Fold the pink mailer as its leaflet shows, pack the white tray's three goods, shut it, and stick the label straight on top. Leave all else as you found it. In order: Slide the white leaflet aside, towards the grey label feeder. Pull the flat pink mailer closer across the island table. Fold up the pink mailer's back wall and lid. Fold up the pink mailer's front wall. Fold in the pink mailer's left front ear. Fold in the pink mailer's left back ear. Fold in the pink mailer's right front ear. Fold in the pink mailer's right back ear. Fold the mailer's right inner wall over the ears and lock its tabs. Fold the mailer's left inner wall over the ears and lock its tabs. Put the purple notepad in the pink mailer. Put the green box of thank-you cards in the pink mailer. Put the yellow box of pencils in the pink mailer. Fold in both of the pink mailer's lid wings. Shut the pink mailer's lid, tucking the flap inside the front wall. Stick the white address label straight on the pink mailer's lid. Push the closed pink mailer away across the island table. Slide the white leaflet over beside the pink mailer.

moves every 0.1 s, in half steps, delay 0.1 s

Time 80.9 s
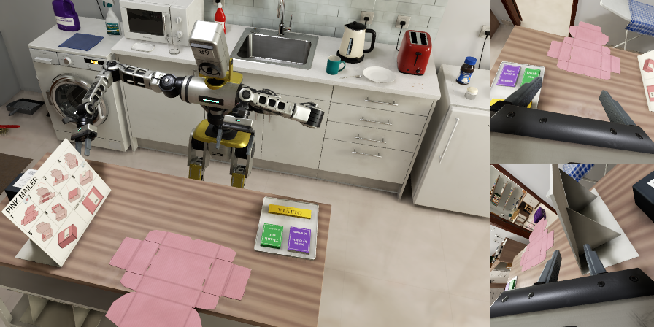C541 R334798600507548413416549521044e346763716 L492764570481571432404500527110e571749610

R584462493511498509468e502488502 L509544445502500500460
R601472469513498512500e488510470 L513556431502500500460
R596484458512498514500 L513556431502502500460
R588494443510500513500 L511552433502502498460
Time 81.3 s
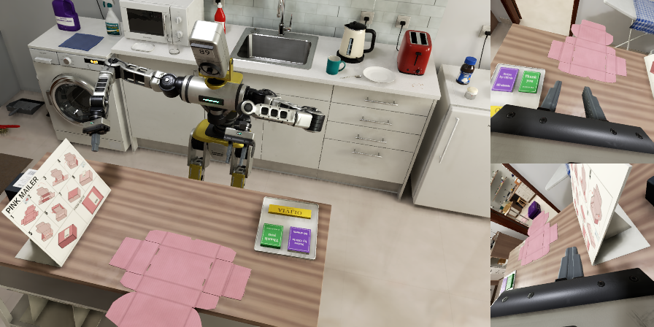C541 R351792599504555417412542523000e346761718 L494773559481572433404500527030e572753610

R586510433510500515500 L511554433
R585516422510500515500 L511554431
R585520420512500516500 L513554431500500500500
R585522420512500516500 L513554433502500500500
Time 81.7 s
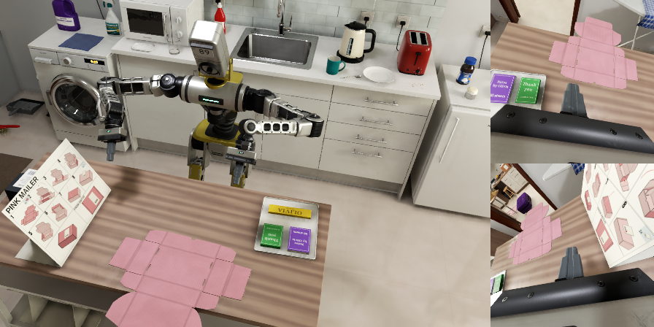C541 R369793584498562421408530526000e342774696 L497785544481573434404500527000e572759609

R585524420512500516500 L511554433502502500500
R585524420512500516500 L511554433
R585524420512500516500 L511554433500500500500
R585522420512500516500 L511554433502500500500
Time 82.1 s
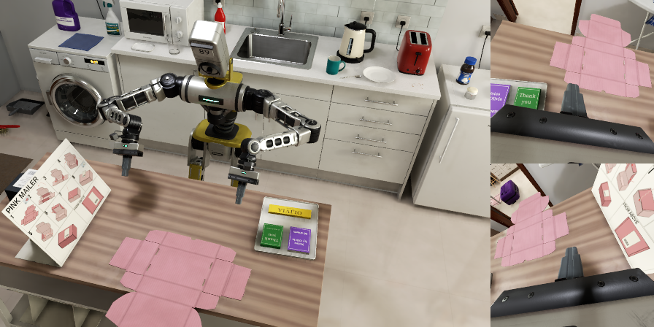C541 R387799567490568427405516528000e350784665 L499796530481574435404500528000e570764606

R585522420512498514500 L510548437
R587524421512498514500 L507530461
R580522426512498516500
R550512454 L500498500
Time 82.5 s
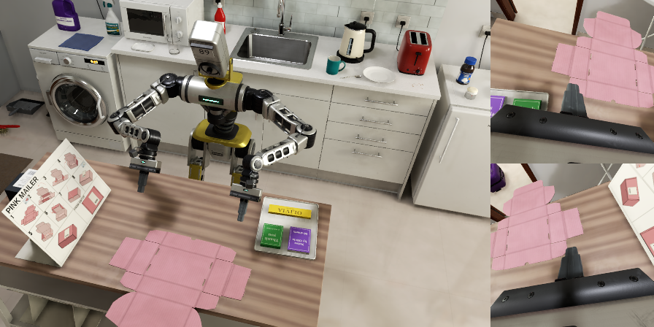C541 R405804550483574434404503529000e367784641 L501805519481574436404500528000e565767603

R518504486502500502500
hold
hold
hold
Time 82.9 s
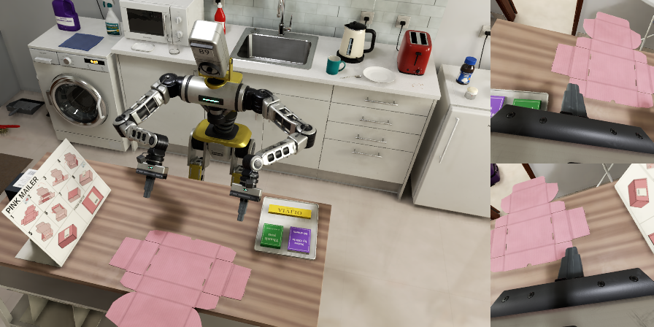C541 R410804546481574436404500529000e375783634 L501805519481574436404500528000e565767603

hold
hold
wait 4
R486546472510500497500 L502546472511500495500e472504482
R475592448521498495500 L503594444521500493500e442516466
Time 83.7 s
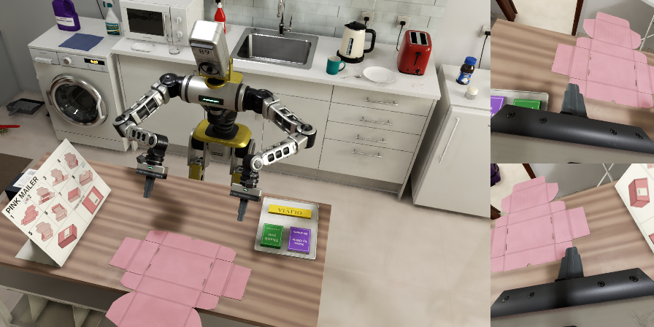C541 R409805546481575436404500528000e375783634 L501805519481574436404500528000e565767603

R472616440523498493500 L502618436523500493500
R475612448519498494500 L501612446519498494500
R483602463510500497500 L499602462510498497500
R491596477504500499500 L497596475504500499500
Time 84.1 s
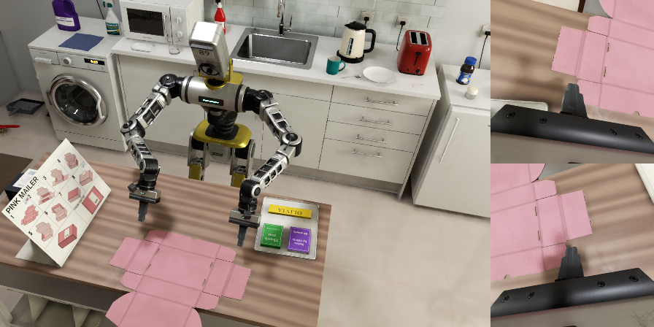C541 R404829534485584448404500527000e383787630 L502829506485584448404500527000e551773595

R498572488 L498572488
R499542496 L499542496
R500520500 L500518500
L500508502
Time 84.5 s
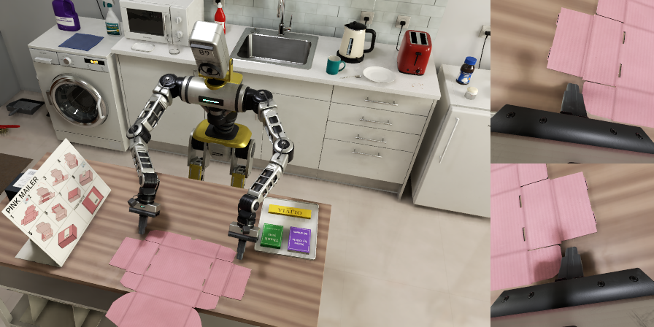C541 R403842532485585449404500528000e389792629 L502842504486585449404500527000e544780594

L500504500
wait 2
R500504498 L500506500
R500506500 L500508500
hold
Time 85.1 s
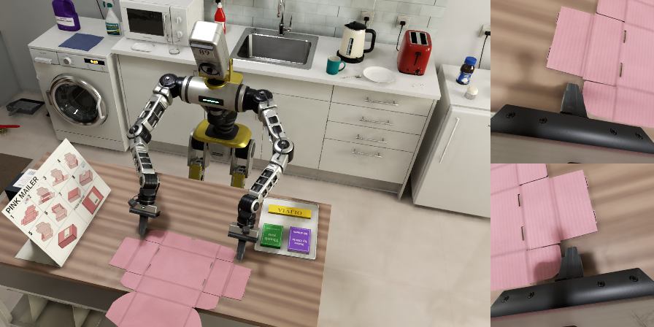C541 R403842532485585449404500528000e389792629 L502842504485585449404500527000e544781594

hold
hold
R508506497 L492508503
R519504494 L483506506
R527502491 L475504509
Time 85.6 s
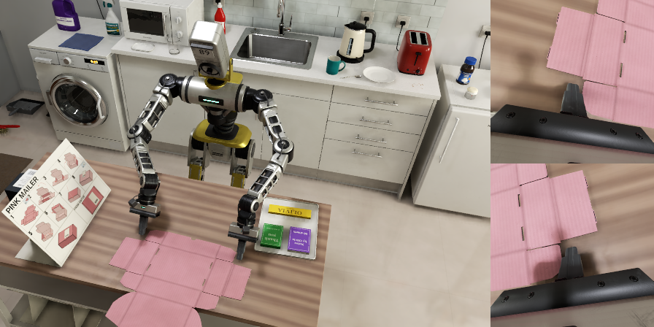C541 R403842532485585449404499528000e389793629 L501842504486584448404501527000e544781594

R527500491 L471504508
R515500494
L485502504
hold
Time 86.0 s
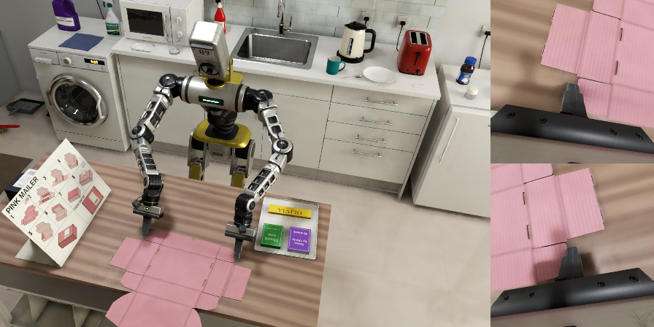C541 R406842531484585450404499528000e393792627 L499842505487585448404501526000e543781594

hold
R502500512500498498500 L479504519504502503500
R496502532503498496500 L471504539506502503500
R487502553505496495500 L462504562508502501500
R479502568509496495500 L455504579510502501500
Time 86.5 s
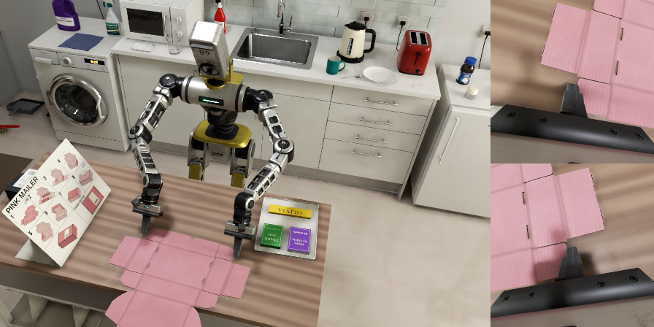C541 R405842534484585450404499528000e389793629 L498842508487585449403501526000e545780594

R478502576509498495500 L454504587512500502500
R484502577509498495500 L458504587512500502500
R488502575511496495500 L464504588514502500500
R490502575511496493500 L466504588512502500500
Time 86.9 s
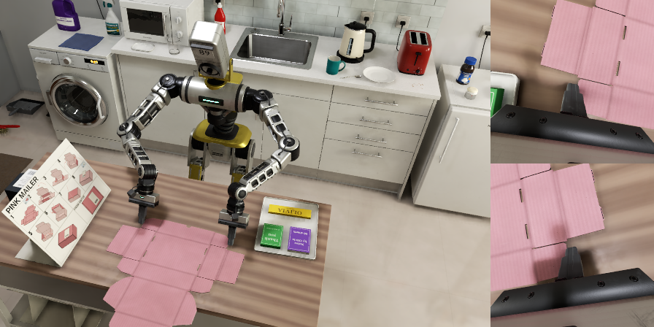C541 R399842549486588455404499527000e375795638 L492842524490588454403502525000e550779596

R494502576511498493500 L470504589512502502500
R498502576511498493500 L474504587512502502500e515492506
R502504577511498493500 L478504588514502502500
R504502575509496493500 L480504588512502502500
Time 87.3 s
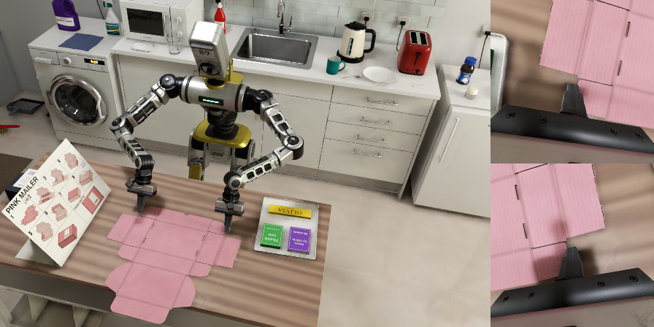C541 R396842565488592462404498527000e365796648 L488842540492591460403502524000e554777597

R508502576509496495500 L485504587512502502500
R510502576511496495500 L488504589512500502500
R514504576511498493500 L492504590512500502500
R518504577511498493500 L496504588514502502500
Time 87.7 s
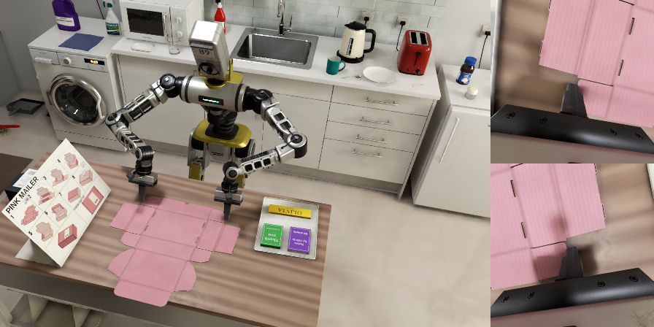C541 R395843581490594467403498525000e358796657 L488843557493594466403502524000e558777599

R522504578511498493500 L500504589514502500500e517496508
R526504576511496493500 L504504589512500500500e517494508
R528502576511496493500 L506504590512500502500
R532504579511496493500 L511504588514502502500
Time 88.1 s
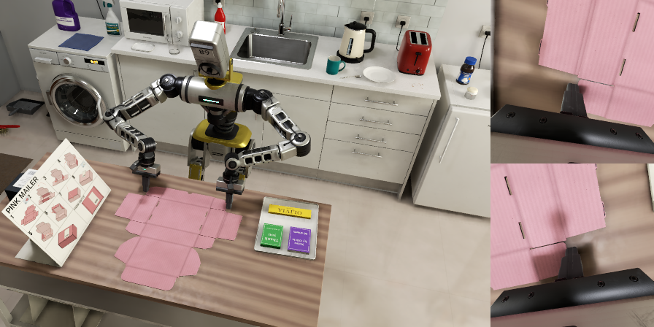C541 R397843596491596473403498525000e354795665 L490843573496596472403502523000e562776601

R536504577511498493500 L515504587514502502500
R540504578511498493500 L519504587514500502500
R544504576511496491500 L523504588514500502500
R547504575511496491500 L525504586512502502500
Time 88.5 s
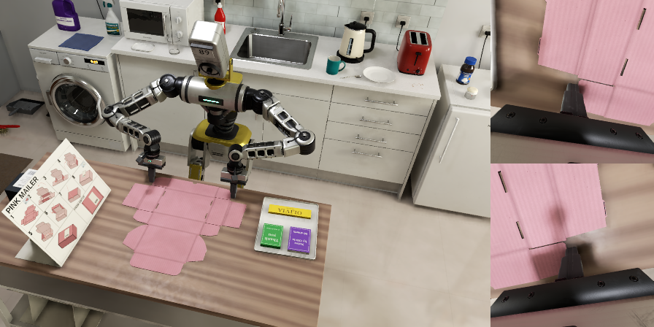C541 R401843612493598480403498524000e351795670 L494843589497598479402502522000e567777605

R542502564509496493500 L519504571510502501500
R534502547507498495500 L515504554510500501500
R516500528 L514500532
R500496512501498494500 L515498512
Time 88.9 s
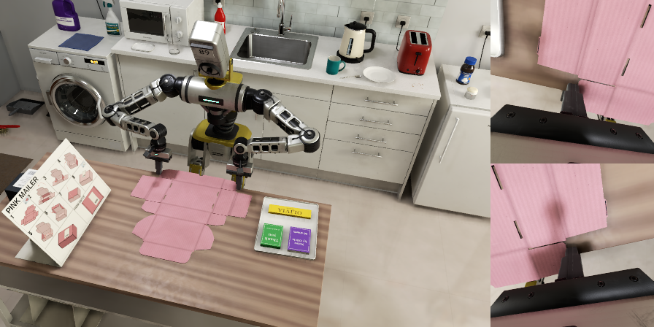C541 R407843625494599486403497523000e351796672 L500843603498599484402502522000e573777609

R491496505 L510498501
hold
hold
hold
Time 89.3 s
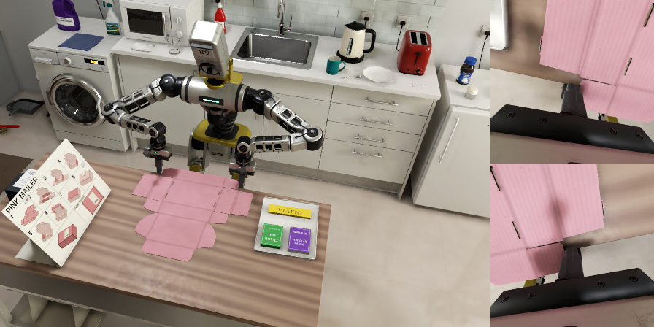C541 R407843626497599486403500522000e350795675 L502843604497599486402500522000e575777611

hold
R502470500500500500540e497484490 L507456491e511472508
R508442499500500500540 L511416481502500502500e524456515
R522448499502500500540 L508414471502502512500e532460530
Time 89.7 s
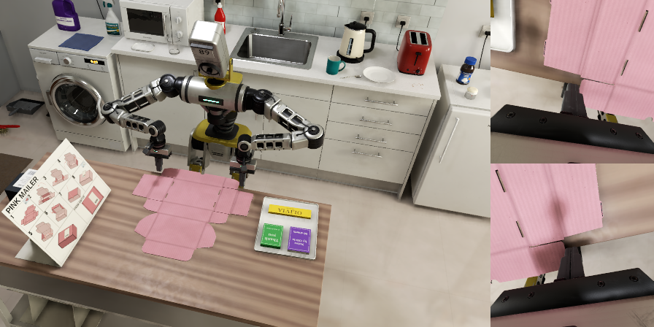C541 R407838626497599486403500522015e349794674 L503837603497599486402500522000e576775612

R540472499504500499540 L505436464507502521500
R567490499506500499540e536512426 L499454449511500536500
R593500500506500499540e549500402 L494466439514500546500
R605502500506500499500e561482391 L492476434516502550500
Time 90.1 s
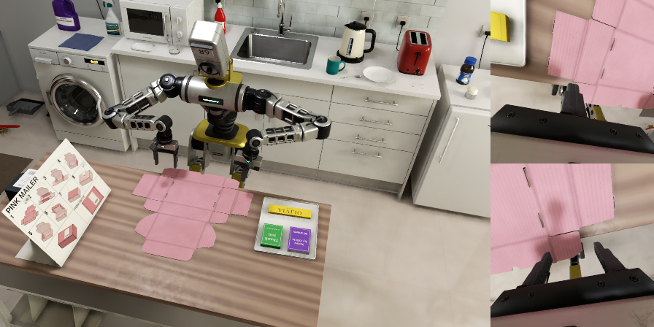C541 R418833626498599489403500522095e354794663 L504824594477597493405479522000e584769620

R605502502508500499500e568466394 L490480434515502552500
R603504501508500497500e577472405 L490482434515500552500
R605504500508498497500e585490418 L490482434515500552500
R605502500508498497500e592486427 L490482436513500552500
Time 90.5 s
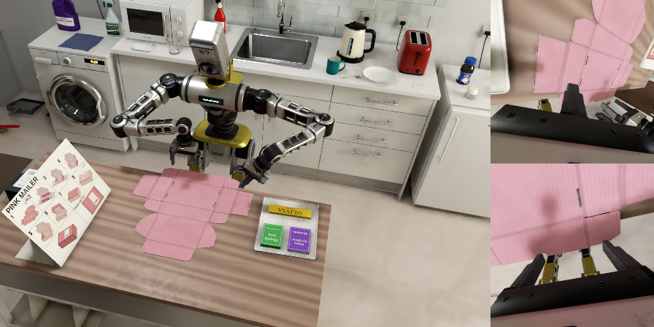C541 R440834626498600495403500522110e368789641 L502819580442582504420443518000e587770626

R599502501506500497500e588488441 L490482436513500552500
R574510502504500499500e567500462 L490484436515500552500
R546522500504500499500 L487488434513502552500
R522538499 L484500435510500544500
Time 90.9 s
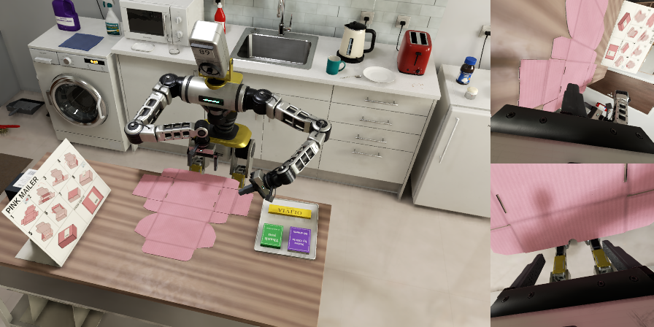C541 R459835626499600499402499522110e386787628 L500816566416553511448415510000e584774622

R508550501 L482520439508500531500
R502542500 L478546441506500519500
R498526498 L473562444
R499518496 L482546465
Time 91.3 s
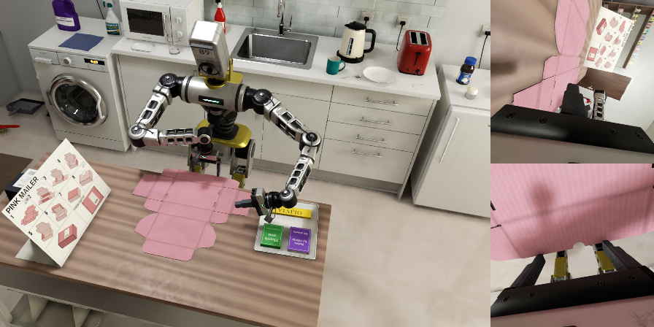C541 R461844626500600500402500522109e389792629 L496822553407534514466406505000e574783611

R499518496 L494516487
R499518496 L500502498
R499516494 L492500501500500500500
R499510496 L458504500501506506500
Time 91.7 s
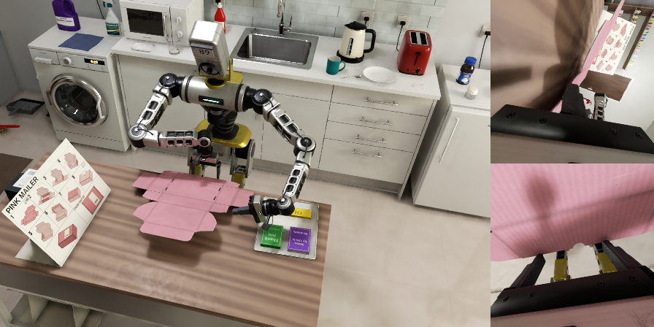C541 R461847626499600500402499522110e389793629 L494826550407534514466406505000e568787607

L419508501502510512500
L397512503504514515500
L399510505504514515500
L413508503502512514500
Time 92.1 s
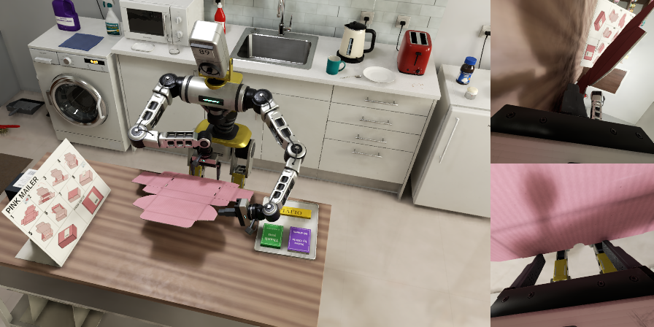C541 R460848625499600500402499522109e389794630 L477828551406525523475403506000e558791602

R498496498 L435506502503508510500
R499468496 L464504501501504506500
R497438490496498499500
R494438481492498501500
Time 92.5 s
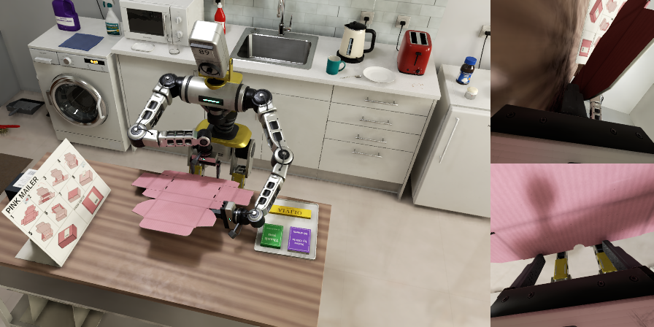C541 R460843625500600500402500522110e389793629 L465829551406519528482402505000e544796599

R492454469488500502500
R487468448479500505500
R481472429471500506500
R478474422467500508500
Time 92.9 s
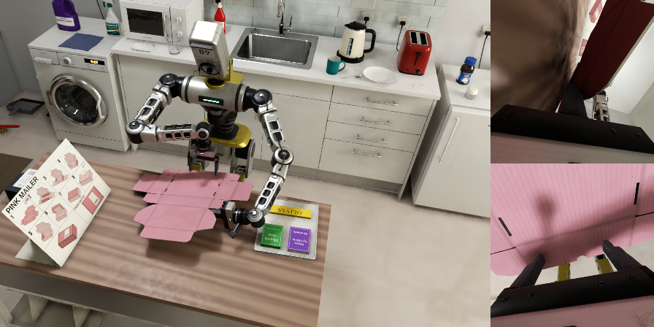C541 R458834616497599487402500521110e388786627 L465829551406519528482402506000e544796599

R478476424467500508500
R484490439473500507500
R490506454477500505500
R494526469481500504500
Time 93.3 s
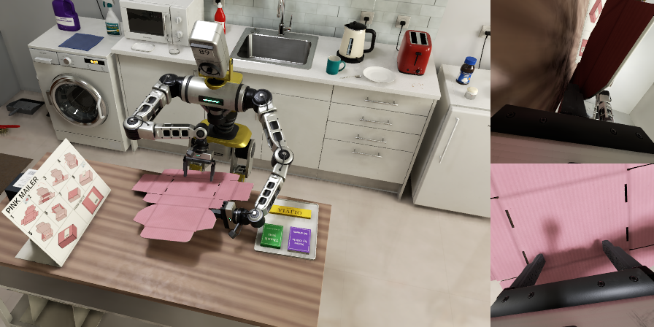C541 R454830602492594467402500522110e387780627 L466829551406519528482402506000e544796599

R495542479484500502500
R496550487486500502500
R497550494485500504500
R500542498479500505500
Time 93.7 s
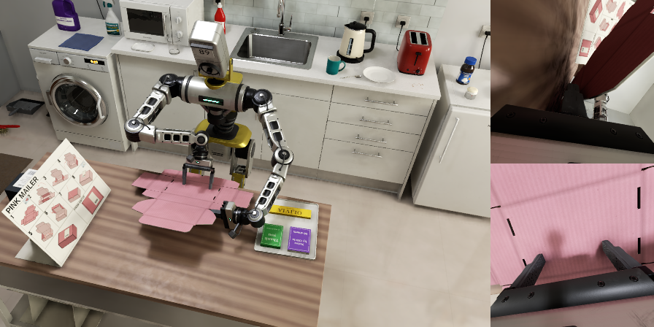C541 R453839597490589455402500522109e387784627 L466829551406519528482402506000e544796599

R500540500473500505500
R500540502484500502500
R500536502498500500500
L497492494
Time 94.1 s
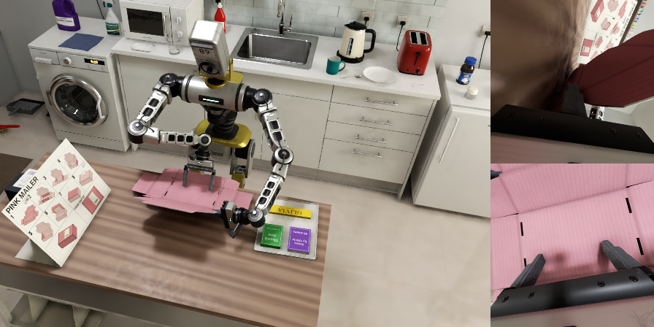C541 R453840597486579440402500522109e389786627 L466830552406520528481402506000e544796599

hold
R502534502506500499500 L498492498502500502500
R502534502498498500500e504508501 L506492519502510502500
R501532504488498502500e515498494 L512492544502518500500
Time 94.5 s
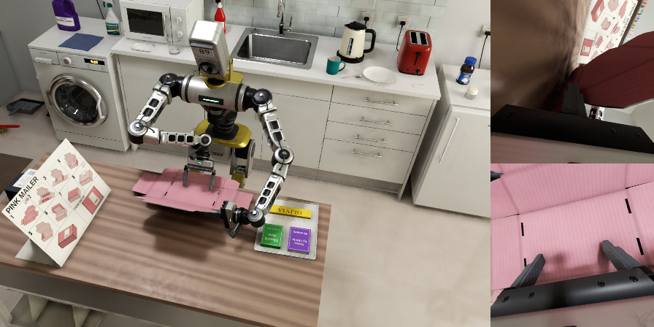C541 R453840597486578439402500522109e389787627 L466830553406520529481402506000e545796599

R501530504483498504500e522490489 L514490550500518498500
R501526504483498504500e528486488 L512488544498512498500e537484507
R502526502483498504500e532484486 L511492540498504498500
R498526502481500504500e536486487 L511498540501498496500
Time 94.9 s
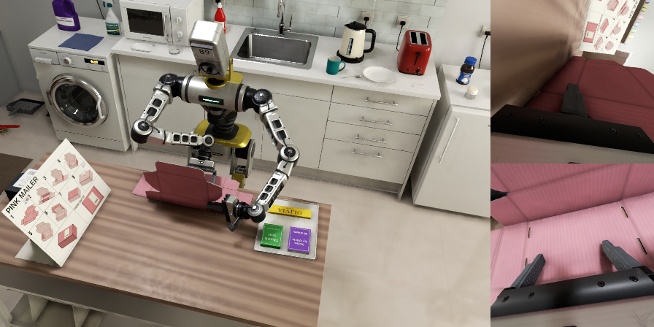C541 R453841597484565426402500521110e394783624 L468827562410521538481402509000e551794600

R496526503483500504500e536490489 L509504538499496492500
R497526504485500504500e536496491 L508510533498494488500
R497526504494500501500e523500495 L508516531494492483500
L508520531495492479500
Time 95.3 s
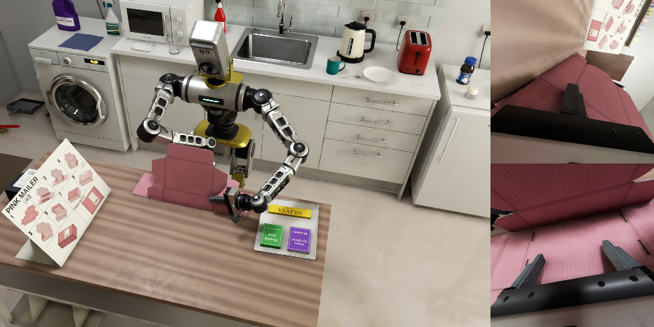C541 R453841597482550415402500521110e403780621 L470827569410528533474404510000e561791604

L507520527495492477500
R496526503 L507520523495492479500
L505524521495492479500
L505528521497492479500
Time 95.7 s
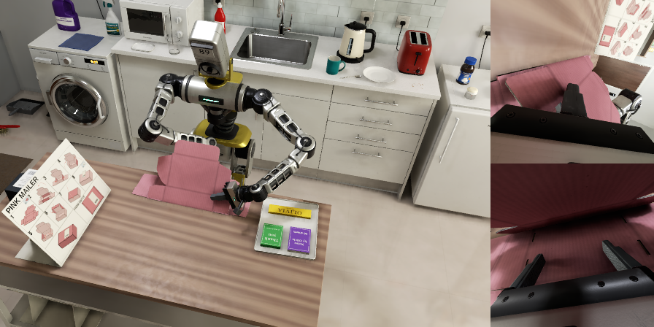C541 R453841597481549415402500521110e404779621 L471830574413542524460409513000e568786608

L506524517500496486500
L504520513
L505518511503504494500
hold
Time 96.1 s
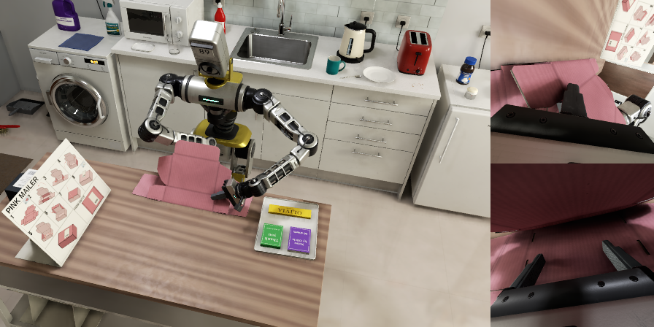C541 R453841597481549415402500521110e404779621 L471831576415548520453412513000e571783609

hold
hold
hold
hold
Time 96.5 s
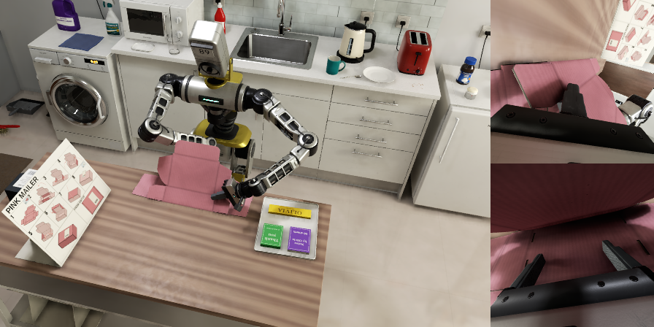C541 R453841597481549415402500521110e404779621 L471832576415549520453413513000e571783609

hold
L503516508
hold
L503514506504504499500
L502506500507506505500
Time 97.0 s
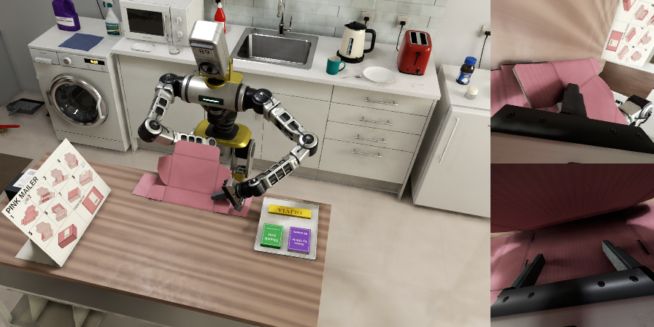C541 R453841597481549415402500521110e404779621 L471832576415549520453413513000e571783609

L499496490508510513500
L497490479509514521500
L494490471509516523500
L493492463509514523500
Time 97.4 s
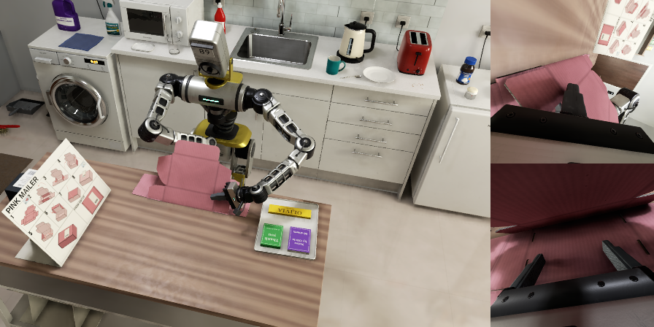C541 R453841597481549415402500521110e404779621 L471829573411537529465407512000e568787607

L491494459509514521500
L490500452508510515500
L493504449505506509500
L518506442500498502500
